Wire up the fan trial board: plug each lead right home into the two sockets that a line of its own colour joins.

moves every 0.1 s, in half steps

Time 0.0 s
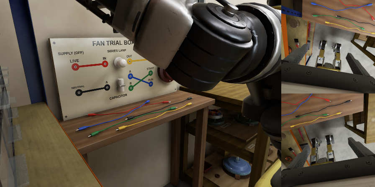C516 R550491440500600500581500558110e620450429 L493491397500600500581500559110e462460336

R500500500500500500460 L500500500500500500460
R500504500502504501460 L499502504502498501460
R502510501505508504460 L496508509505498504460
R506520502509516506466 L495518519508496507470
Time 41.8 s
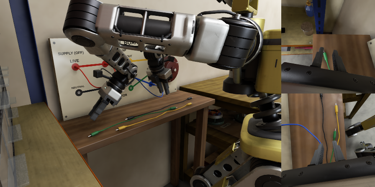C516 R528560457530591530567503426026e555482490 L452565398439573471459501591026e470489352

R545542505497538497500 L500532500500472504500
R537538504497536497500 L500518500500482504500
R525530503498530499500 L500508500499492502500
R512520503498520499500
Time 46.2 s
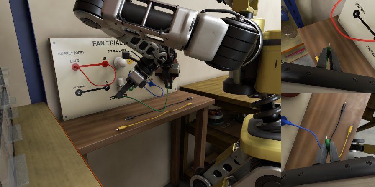C516 R533555470514591540595500468011e569476499 L476549417431571508512500599010e475478361

R495470535500462500500 L543512571500534500500
R496472537500460500500 L536512572500534500500
R495476539500460500500 L531514574501534498500
R494478538500462500500e553490519 L527514579501532498500
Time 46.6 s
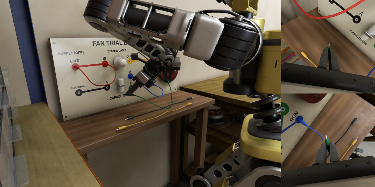C516 R533549478502591542600500496011e579474503 L485552433435572525536500593007e477480371

R493480540500462500500e554492517 L522514582500532500500
R493480540500462500500 L518516580500534500500
R494484543500462500500 L513516581502534501500
R492486542500462500500 L507516580502534501500
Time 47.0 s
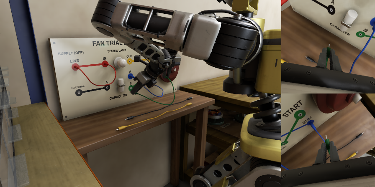C516 R531545487490591541597500524011e591474507 L489555450443571540557500582011e479483379

R490488541502462501500 L503514579500534500500
R489490539502460501500 L499512573500534500500
R489492534500462500500 L495510562500532500500
R490496524500470500500 L492506542501526498500
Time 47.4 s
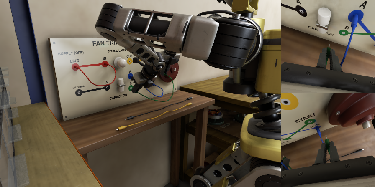C516 R529543495478591536586500551011e603477509 L489558466454571553576501565011e480486382

R494498515500480500500 L490502524501518498500
L494500510502508501500
hold
L500500500500500500500
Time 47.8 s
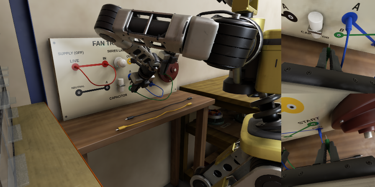C516 R528543497475591534581500558011e605479510 L488558469459571557581500559011e480486381

hold
hold
R484502496501498498500 L506500511
R471502493 L510502523
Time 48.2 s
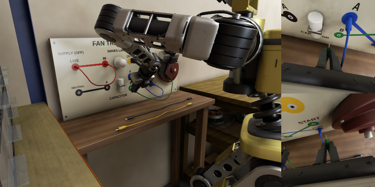C516 R527543497475591534581500558011e604478510 L488558470459571557581500559011e480486382

R464502494 L512502530
R467502498 L510502530
R471500504 L504500527
R479500511 L495500524
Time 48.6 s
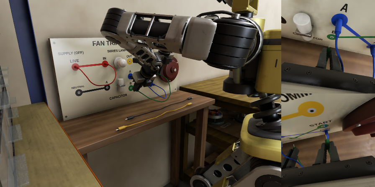C516 R520543496476591534581499559011e596477509 L490559476459571557581500559011e483488387

R486500514e493496497 L490500520
R488500515e496498499 L487500516
R488500515e496498499 L488500515
R487500516 L487500516
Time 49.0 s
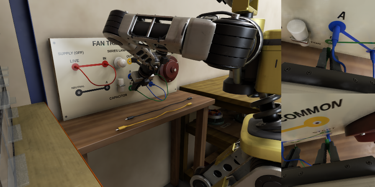C516 R517543499476591534581500559011e595477508 L488559480459571557581500559011e484489389

R486498520502498501500 L486500518
R486500518 L485500518
R488502515 L486498514
hold
